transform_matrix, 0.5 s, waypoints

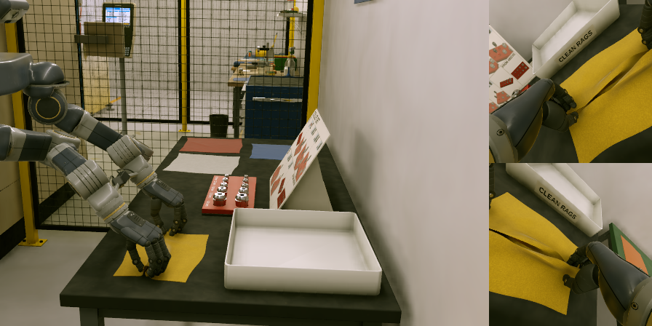R 456 -179 14, 3 0 -100, 100 -5 3, 21, tips 16 35 123, 21 69 125, 4 73 125, -12 65 122, -28 67 109. L 464 27 15, 2 0 -100, -100 5 -2, 10, tips 16 -34 123, 21 -56 126, 4 -60 125, -12 -54 122, -27 -55 110. Base. Camera 721 -1202 554, -5 96 -27, 100 6 2
right matrix: 0.051 0.998 0.028 0.456 0.999 -0.051 -0.003 -0.179 -0.002 0.028 -1.000 0.014; gripper: 0.021; thumb: 0.016 0.035 0.123; index: 0.021 0.069 0.125; middle: 0.004 0.073 0.125; ring: -0.012 0.065 0.122; little: -0.028 0.067 0.109
left matrix: -0.045 -0.999 0.020 0.464 -0.999 0.045 -0.002 0.027 0.001 -0.021 -1.000 0.015; gripper: 0.010; thumb: 0.016 -0.034 0.123; index: 0.021 -0.056 0.126; middle: 0.004 -0.060 0.125; ring: -0.012 -0.054 0.122; little: -0.027 -0.055 0.110
base: 0.000 0.000 0.000

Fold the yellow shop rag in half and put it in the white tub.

right matrix: 0.051 0.999 0.018 0.454 0.999 -0.051 -0.002 -0.179 -0.001 0.018 -1.000 0.011; gripper: 0.014; thumb: 0.016 0.036 0.124; index: 0.021 0.065 0.125; middle: 0.004 0.068 0.124; ring: -0.012 0.066 0.122
left matrix: -0.047 -0.999 0.015 0.462 -0.999 0.047 0.001 0.026 -0.002 -0.014 -1.000 0.013; gripper: 0.028; thumb: 0.015 -0.025 0.125; index: 0.022 -0.070 0.125; middle: 0.004 -0.067 0.125; ring: -0.012 -0.068 0.122; little: -0.027 -0.070 0.109
